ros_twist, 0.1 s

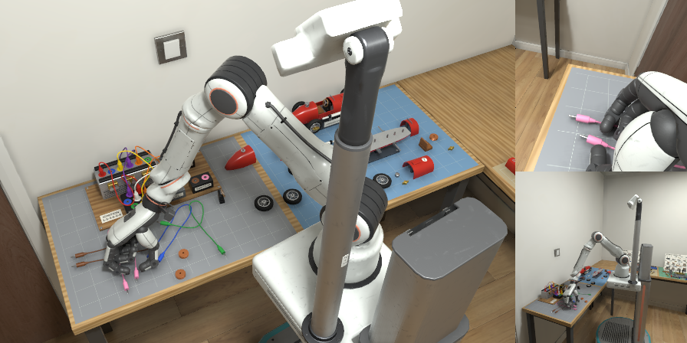R 416 409 4, -35 13 -93, 35 94 0, 9, tips 24 45 155, 25 89 156, 9 62 105, -14 57 94, -30 55 84. Base. Camera -463 567 1269, 58 -36 -73, -54 -84 -1

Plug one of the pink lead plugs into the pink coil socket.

twist: {linear: {x: -0.003, y: 0.002, z: -0.025}, angular: {x: 0.00, y: 0.00, z: 0.00}}
gripper: {position: 0.009}
thumb: {thumb_x: 0.000, thumb_y: 0.000, thumb_z: 0.000}
index: {index_x: 0.000, index_y: 0.000, index_z: 0.000}
middle: {middle_x: 0.000, middle_y: 0.000, middle_z: 0.000}
ring: {ring_x: 0.000, ring_y: 0.000, ring_z: 0.000}
little: {little_x: 0.000, little_y: 0.000, little_z: 0.000}
cmd_vel: {linear: {x: 0.000, y: 0.000}, angular: {z: 0.00}}
